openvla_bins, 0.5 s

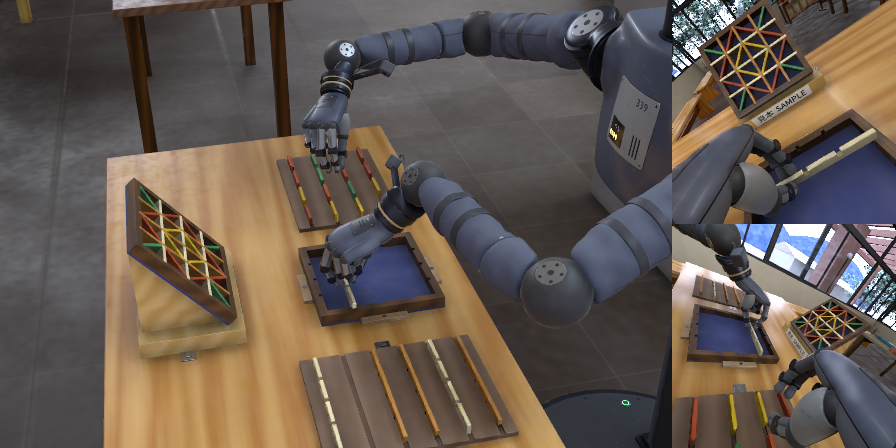R 2 -115 1773, 10 97 21, -42 23 -88, 23, tips 15 28 124, 24 66 125, 6 67 125, -10 40 66, -22 39 59. L 15 88 1556, -9 79 60, 97 -6 22, 6, tips 15 -35 125, 24 -57 125, 9 -56 126, -10 -43 56, -22 -41 51. Base. Camera 929, -3 -85 -53

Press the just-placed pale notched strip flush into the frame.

128 128 128 128 128 128 63 128 128 128 128 128 128 128 128 128 128 128 128 128 128 128 127 115 125 116 132 113 35 128 129 128 128 127 128 125 126 128 128 130 134 129 129 132 128 128 128
